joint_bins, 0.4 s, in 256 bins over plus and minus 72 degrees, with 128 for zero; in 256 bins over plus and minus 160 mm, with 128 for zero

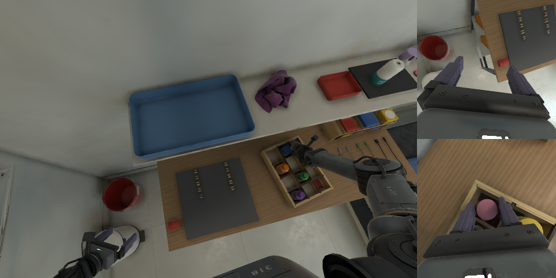R joints 26 50 -91 48 2 -24 -49, 383 -626 63, 41 -44 -80, -73 -68 0, 51. L joints -37 95 -41 129 13 -16 -117, 213 335 281, 38 -32 -87, -48 -87 12, 94. Torso joints 709. Base. Head -17 69. Camera 213 -16 1036, 35 -11 -93, -29 -96 0

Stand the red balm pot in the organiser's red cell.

130 151 129 168 126 111 126 139 136 100 134 128 101 88 159 160 128 128 128 128 128 128
